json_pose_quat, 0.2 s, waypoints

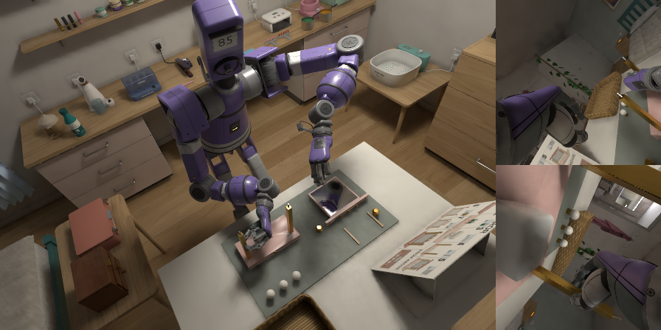R 476 -243 138, 4 -98 -17, 100 5 -4, 11, tips 15 32 125, 24 59 126, 6 58 125, -10 43 56. L 513 60 291, 48 -15 -87, -52 75 -41, 20, tips 15 -29 125, 24 -65 125, 6 -64 125, -10 -40 66. Base. Camera 935 -371 1087, -60 26 -75, 55 82 -15
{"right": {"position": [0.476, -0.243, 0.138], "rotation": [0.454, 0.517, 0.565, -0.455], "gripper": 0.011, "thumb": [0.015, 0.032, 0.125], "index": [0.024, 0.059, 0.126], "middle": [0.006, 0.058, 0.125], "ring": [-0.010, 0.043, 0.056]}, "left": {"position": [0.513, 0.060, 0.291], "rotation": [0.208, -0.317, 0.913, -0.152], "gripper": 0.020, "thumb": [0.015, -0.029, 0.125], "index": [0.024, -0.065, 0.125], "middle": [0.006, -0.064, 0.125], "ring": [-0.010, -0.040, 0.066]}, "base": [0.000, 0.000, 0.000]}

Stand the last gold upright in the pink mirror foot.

{"right": {"position": [0.476, -0.243, 0.133], "gripper": 0.000, "thumb": [0.018, 0.051, 0.119], "index": [0.022, 0.048, 0.122], "middle": [0.006, 0.052, 0.122], "ring": [-0.010, 0.042, 0.056]}, "left": {"index": [0.024, -0.064, 0.125], "middle": [0.006, -0.065, 0.125], "ring": [-0.010, -0.040, 0.065]}}
